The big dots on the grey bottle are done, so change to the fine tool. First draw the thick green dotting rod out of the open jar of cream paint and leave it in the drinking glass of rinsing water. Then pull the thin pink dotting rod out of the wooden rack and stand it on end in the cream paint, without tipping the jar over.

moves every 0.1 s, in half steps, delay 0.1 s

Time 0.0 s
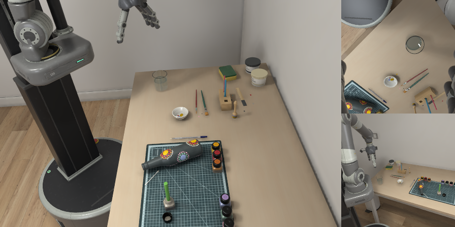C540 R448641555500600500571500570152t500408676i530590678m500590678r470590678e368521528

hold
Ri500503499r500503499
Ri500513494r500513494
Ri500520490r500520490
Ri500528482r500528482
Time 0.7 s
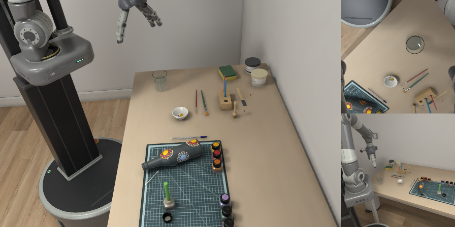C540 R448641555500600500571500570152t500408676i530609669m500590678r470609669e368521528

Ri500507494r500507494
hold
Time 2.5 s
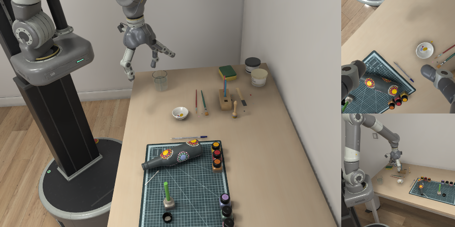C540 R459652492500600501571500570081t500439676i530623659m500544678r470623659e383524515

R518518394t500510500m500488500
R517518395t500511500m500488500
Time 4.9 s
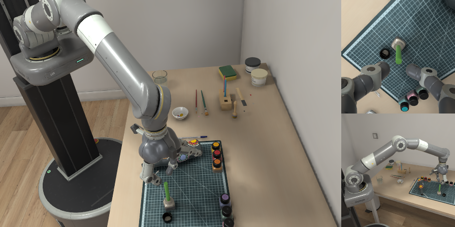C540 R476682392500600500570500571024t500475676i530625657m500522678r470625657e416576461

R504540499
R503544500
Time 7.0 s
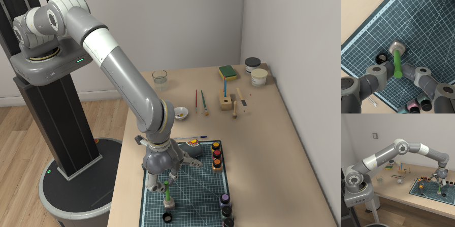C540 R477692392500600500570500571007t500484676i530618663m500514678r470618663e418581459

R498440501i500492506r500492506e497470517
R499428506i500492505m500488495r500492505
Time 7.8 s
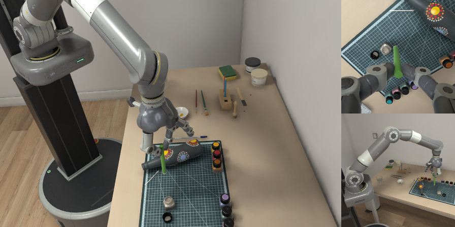C540 R476666409501600500564500577007t500484676i530601674m500514678r470601674e412559472

R492500606501486502500i500498501r500498501
R492498606501484502500
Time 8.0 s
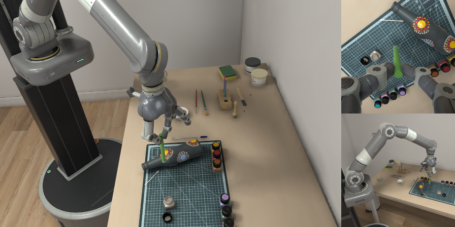C540 R475666421501600500560500580007t500484676i530600674m500514678r470600674e410552478

R493498608501482502500
R495500607501482502500
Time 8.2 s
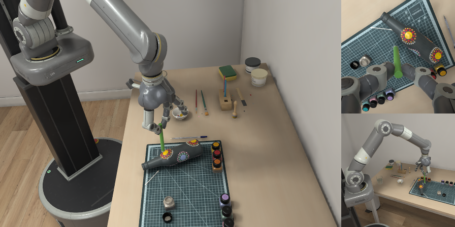C540 R474666432500600500554500584007t500484676i530599675m500514678r470599675e408547484

R493500605501480502500
R492500606501480502500
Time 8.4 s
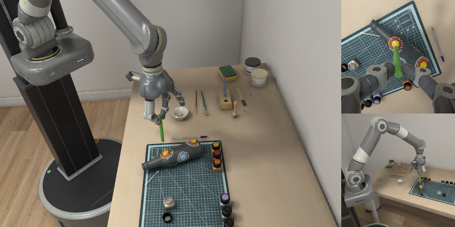C540 R473666447500600499546500589007t500484676i530599675m500514678r470599675e405540492

R492500606501480502500
R495500607502480499500
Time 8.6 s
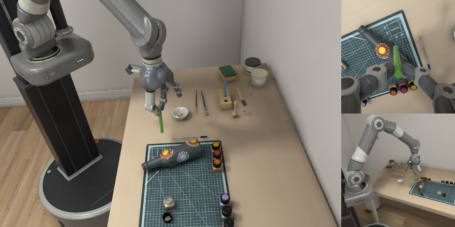C540 R472666456500600499541501591007t500484676i530599675m500514678r470599675e404539494

R493500605502480499500e484478546
R492498606501480502500
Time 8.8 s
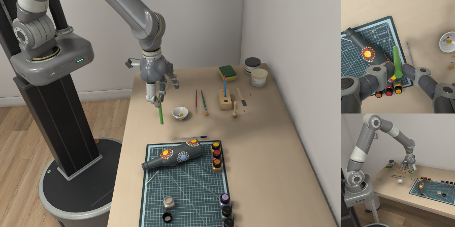C540 R472666468501600500534500594007t500484676i530599675m500514678r470599675e402536499

R492498606501480502500
R493500605501480502500
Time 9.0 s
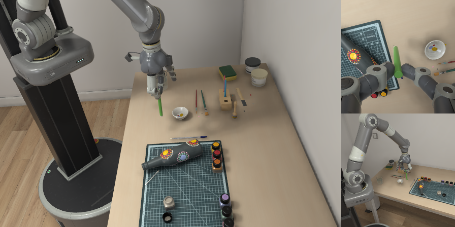C540 R471666482500600500524500597007t500484676i530599675m500514678r470599675e399533506

R492500603501480502500
R493500608500480500500
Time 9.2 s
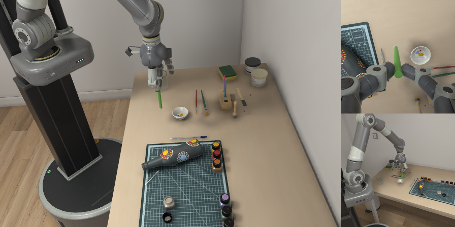C540 R470666494500600500517500599007t500484676i530599675m500514678r470599675e398531510

R493500608502482499500
R493500605503482500500
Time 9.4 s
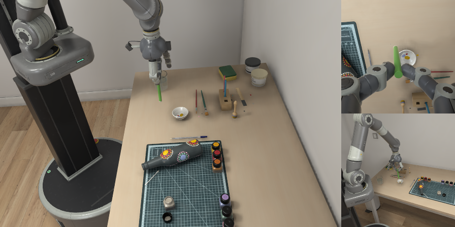C540 R469666503500600499511501599007t500484676i530599675m500514678r470599675e397531512

R492500603501482502500
R493500605500484500500
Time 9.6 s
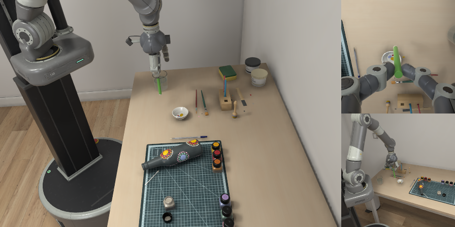C540 R468666517500600500503500600007t500484676i530599675m500514678r470599675e396530517

R493498608502484499500
R493498605503486500500
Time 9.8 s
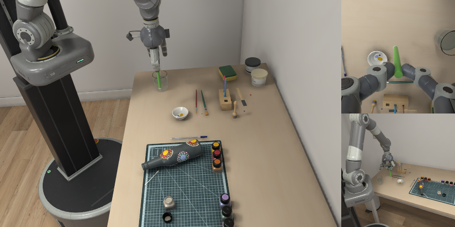C540 R468666526500600499499501600007t500484676i530599675m500514678r470599675e396529519

R493500605501486502500
R494504602500488500500
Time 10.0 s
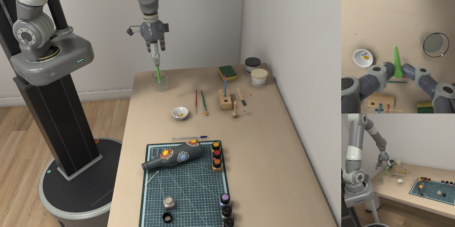C540 R467666541500600500492500600007t500484676i530599675m500514678r470599675e397530524

R493504601502490499500
R493508583502492499500
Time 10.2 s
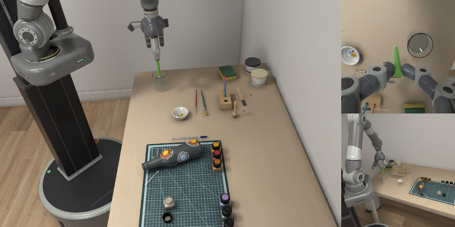C540 R466667552500600500488500599007t500484676i530599675m500514678r470599675e398530527

R495512555
R498512531
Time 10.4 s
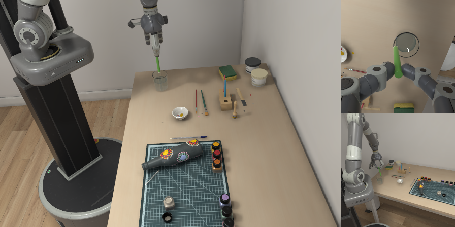C540 R465668559500600500486500599007t500484676i530599675m500514678r470599675e400531529

hold
hold
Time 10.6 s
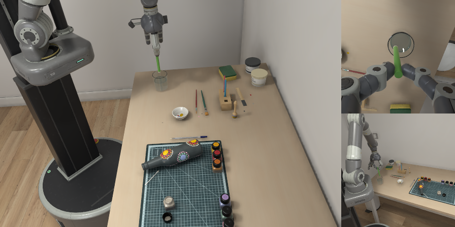C540 R465669560500600500486500599007t500484676i530599675m500514678r470599675e400531530

hold
hold
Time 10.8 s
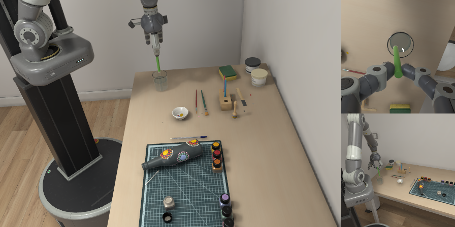C540 R465669560500600500486500599007t500484676i530599675m500514678r470599675e400531530

hold
hold
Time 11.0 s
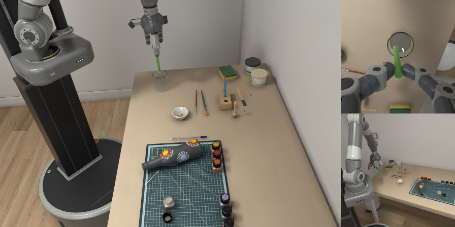C540 R465669560500600500486500599007t500484676i530599675m500514678r470599675e400531530

R500500500
hold
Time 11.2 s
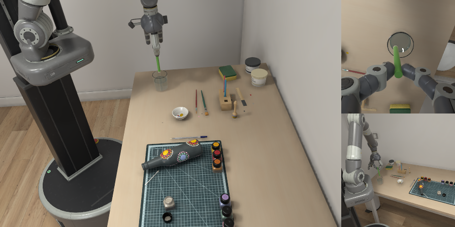C540 R465669560500600500486500599007t500484676i530599675m500514678r470599675e400531530

hold
hold
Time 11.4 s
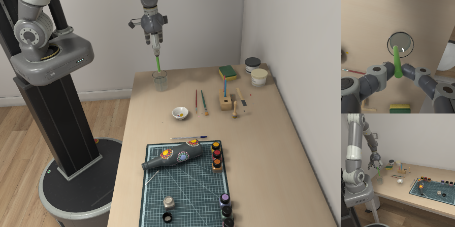C540 R465669560500600500486500599007t500484676i530599675m500514678r470599675e400531530

hold
R500502500
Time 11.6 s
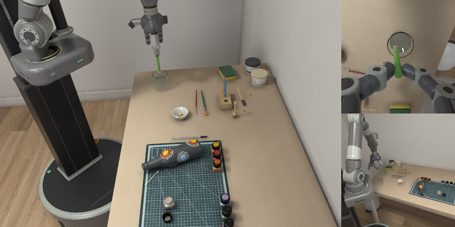C540 R465669560500600500486500599007t500484676i530599675m500514678r470599675e400531530

R499514506e510506510
R500530510501500502500e521512512
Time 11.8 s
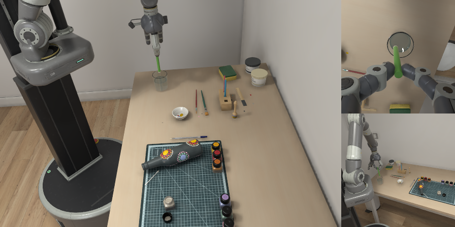C540 R465670560500600500486500599007t500484676i530599675m500514678r470599675e400531530

R500550507506500501500
R500566503507500500500
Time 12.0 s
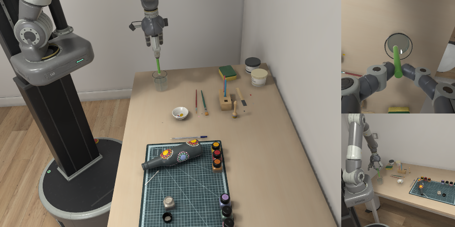C540 R465674562500600501486499599007t500484676i530599675m500514678r470599675e403533531

R499572498507500500500
R498568501
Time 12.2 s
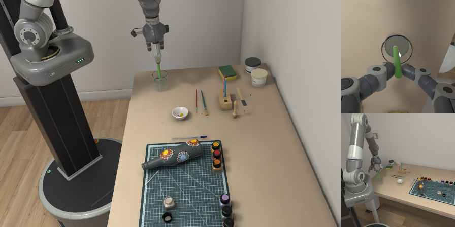C540 R465684562499600504486496599007t500484676i530599675m500514678r470599675e410538531

R500554500503500500500
R499538498
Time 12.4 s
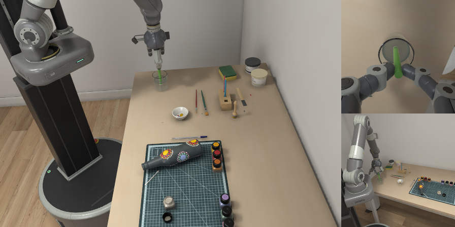C540 R465690562499600505486495599007t500484676i530599675m500514678r470599675e415541531

R499524498
R497516500
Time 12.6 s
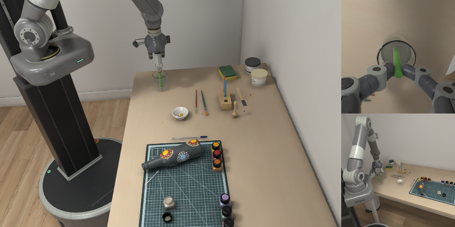C540 R465693562499600505487494599007t500484676i530599675m500514678r470599675e417543531

R500508500
hold
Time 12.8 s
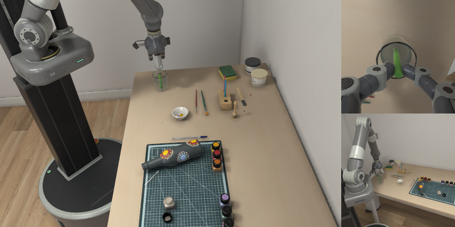C540 R465694562499600506486494599007t500484676i530599675m500514678r470599675e417543531

hold
hold
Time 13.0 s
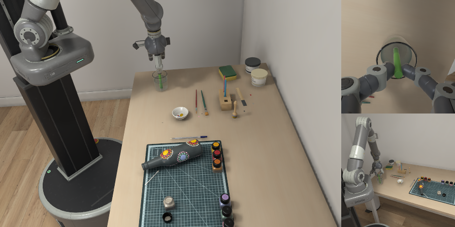C540 R465694562499600506486494599007t500484676i530599675m500514678r470599675e417543531

Rt500504499i500499500m500494498r500499500
Rt500499500i500499500m500499500r500499500
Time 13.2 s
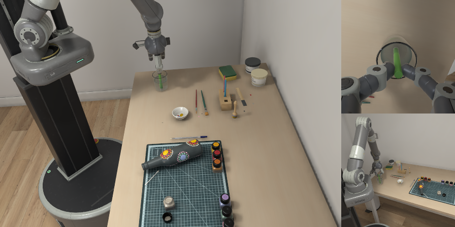C540 R465694562499600506486494599007t500484676i530598675m500514678r470598675e417543531

Rt500498500i500501500m500501500r500501500
Rt500497500i500501500m500503500r500501500
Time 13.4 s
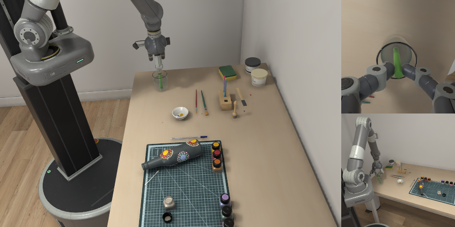C540 R465694562499600506486494599008t500483676i530598675m500515678r470598675e417543531

Rt500496500m500504500
Rt500493500i500507496m500508500r500507496
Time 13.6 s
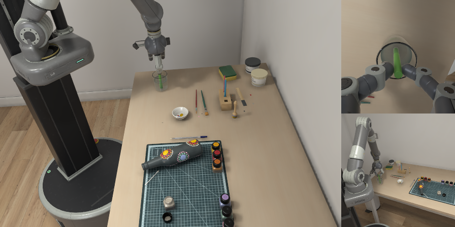C540 R465694562499600506486494599012t500481676i530599675m500516678r470599675e417543531

Rt500495500i500514491m500506500r500514491
Ri500515491r500515491
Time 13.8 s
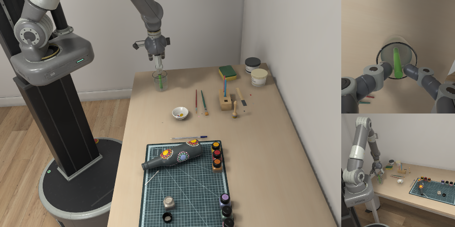C540 R465694562499600506486494599019t500478676i530602673m500520678r470602673e417543531

Ri500514490r500514490
Rt500499500i500512490r500512490
